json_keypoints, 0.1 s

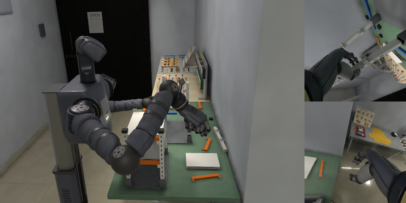R 532 -210 386, 1 28 -96, 94 -32 -8, 40, tips 15 20 125, 24 74 125, 6 75 125, -10 40 67, -22 39 59. L 388 665 218, 4 100 -3, -100 4 2, 15, tips 15 -31 124, 24 -61 125, 5 -61 124, -10 -42 56, -22 -42 51. Base. Camera 429 -1212 903, -6 93 -36, 100 5 -4
{"right": {"points": [530.3, -243.6, 501.0, 503.6, -200.2, 388.2, 560.1, -219.2, 383.4], "thumb": [15.1, 19.5, 124.7], "index": [23.7, 74.1, 125.2], "middle": [6.0, 74.6, 125.1], "ring": [-9.8, 40.0, 66.6], "little": [-21.7, 39.1, 59.3]}, "left": {"points": [383.6, 545.6, 221.3, 370.5, 666.2, 218.1, 405.7, 664.8, 217.4], "thumb": [15.3, -31.1, 123.8], "index": [23.9, -61.5, 125.3], "middle": [5.2, -61.2, 124.5], "ring": [-10.1, -42.4, 56.1], "little": [-21.9, -41.6, 51.2]}, "base": [0.0, 0.0, 0.000]}

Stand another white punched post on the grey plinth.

{"right": {"points": [530.2, -243.7, 501.0, 503.8, -200.4, 388.2, 559.8, -219.3, 383.5], "thumb": [14.4, 19.6, 124.2], "index": [23.7, 74.3, 125.2], "middle": [6.5, 74.5, 125.1], "ring": [-9.8, 40.1, 66.6], "little": [-21.3, 39.4, 59.9]}, "left": {"points": [383.6, 544.7, 215.5, 377.8, 665.0, 211.8, 398.3, 664.2, 211.3], "thumb": [15.6, -45.4, 119.6], "index": [22.8, -54.6, 123.2], "middle": [5.3, -54.0, 121.5], "ring": [-10.6, -42.0, 56.6], "little": [-21.2, -40.8, 51.8]}}
